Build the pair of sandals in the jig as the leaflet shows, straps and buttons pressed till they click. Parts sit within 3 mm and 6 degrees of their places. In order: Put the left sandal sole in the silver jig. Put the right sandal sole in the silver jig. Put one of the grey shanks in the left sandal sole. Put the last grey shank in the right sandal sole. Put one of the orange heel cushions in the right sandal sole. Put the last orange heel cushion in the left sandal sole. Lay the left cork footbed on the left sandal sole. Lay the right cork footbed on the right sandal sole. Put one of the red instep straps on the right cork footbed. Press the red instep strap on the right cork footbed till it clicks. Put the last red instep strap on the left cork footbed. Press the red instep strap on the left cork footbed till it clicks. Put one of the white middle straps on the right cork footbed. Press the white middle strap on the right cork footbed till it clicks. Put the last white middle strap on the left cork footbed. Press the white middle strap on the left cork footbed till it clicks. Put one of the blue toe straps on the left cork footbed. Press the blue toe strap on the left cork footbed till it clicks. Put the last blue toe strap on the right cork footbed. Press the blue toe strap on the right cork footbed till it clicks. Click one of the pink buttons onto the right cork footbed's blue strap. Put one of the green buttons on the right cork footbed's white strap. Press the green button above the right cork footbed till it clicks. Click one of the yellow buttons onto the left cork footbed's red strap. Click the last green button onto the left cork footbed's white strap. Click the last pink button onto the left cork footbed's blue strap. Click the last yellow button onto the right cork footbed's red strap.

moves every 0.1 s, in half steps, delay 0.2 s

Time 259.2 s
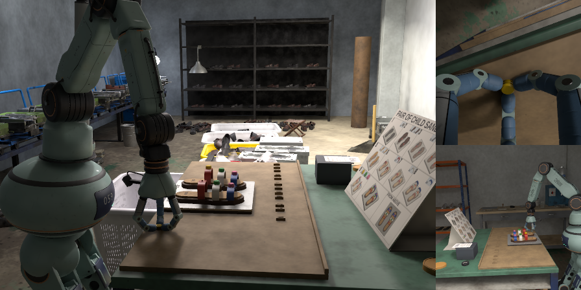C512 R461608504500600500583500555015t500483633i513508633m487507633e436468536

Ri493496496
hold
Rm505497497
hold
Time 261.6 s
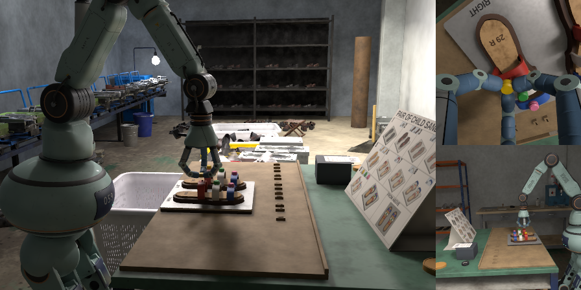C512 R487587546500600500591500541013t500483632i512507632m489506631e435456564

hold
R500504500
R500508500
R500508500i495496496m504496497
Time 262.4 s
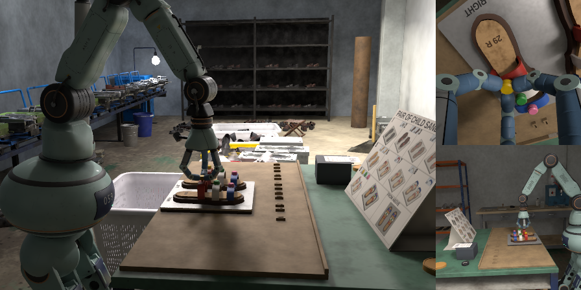C512 R487589546500600500591500541013t500483632i512506632m488506631e436457564

hold
hold
R500504500
R500508500
R500510500
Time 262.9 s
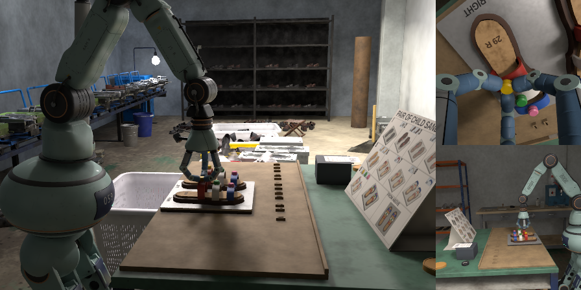C512 R487590546500600500591500541013t500483632i512506632m488506631e437458564

R500512500
hold
hold
R500506500t500503499i496498498m503498499
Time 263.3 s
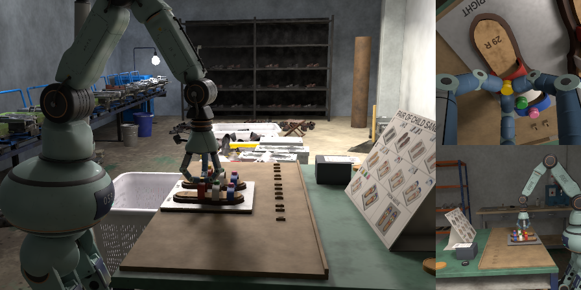C512 R487591546500600500591500541012t500483631i512506631m488505631e438458563

R500504500t500501500i499499500m501499500
R500502500t500499500i501500500m499500500
R500498500t500497500i503502500m497502500
R498486499t500495500i504503500m495503500
R498468499t500484503i517510502m482511503
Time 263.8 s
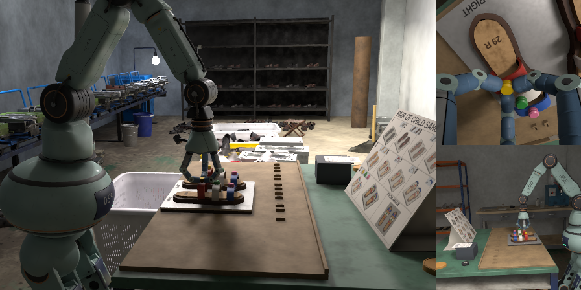C512 R487591546500600500591500541014t500482631i513507631m488506631e438458563

R496446503t500483508i519511508m481512508
R490428506t500486508i515509508m485510508
R472420517
R451418527
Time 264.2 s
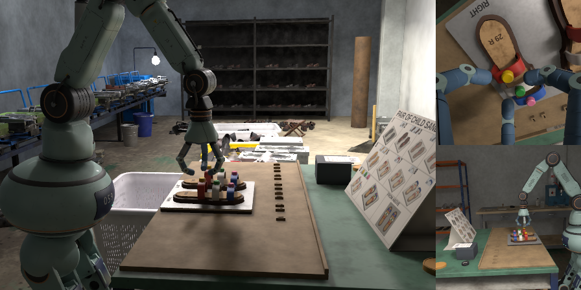C512 R487582546500600500591500541050t500466636i529516636m471516636e433455565

R435418537t500499501
R431422540
R447440532
R466460519t500500499
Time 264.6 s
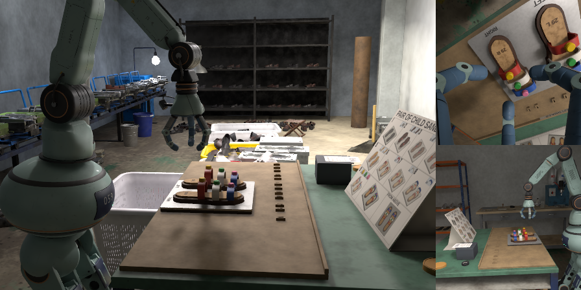C512 R476564553501600500591499541059t500462640i533519639m467519639e414446571

R485480508
hold
hold
hold
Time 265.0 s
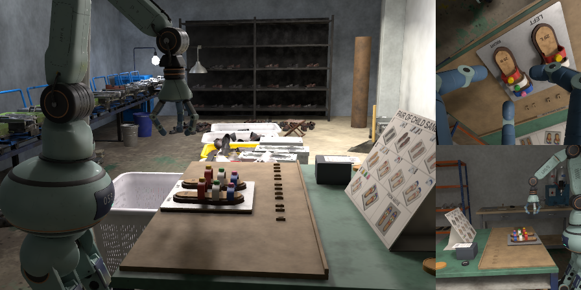C512 R469556556501600500591499541059t500462639i533519639m467519639e400443576

hold
hold
hold
hold
